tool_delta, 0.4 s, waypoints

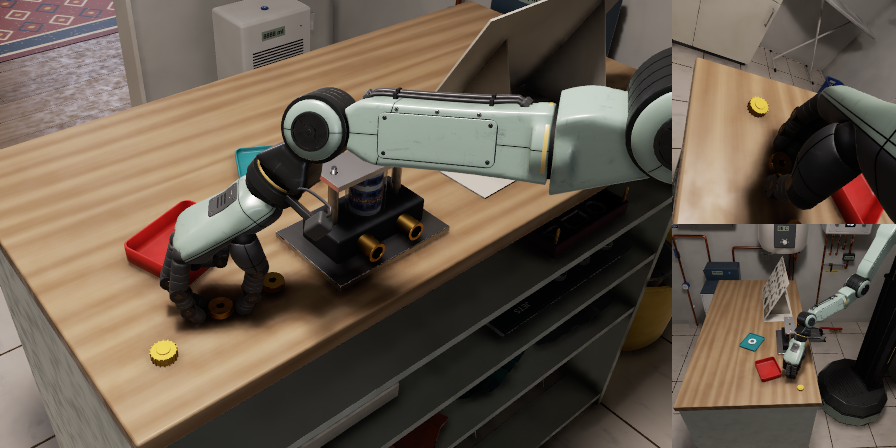R -126 609 614, 0 100 0, -100 0 -10, 34, tips 20 29 148, 31 83 150, 8 83 150, -13 48 79. Camera 628, 1 62 79, 100 -2 0

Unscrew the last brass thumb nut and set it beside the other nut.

R495492468500500500509t500494500i500506500m500506500r500500500
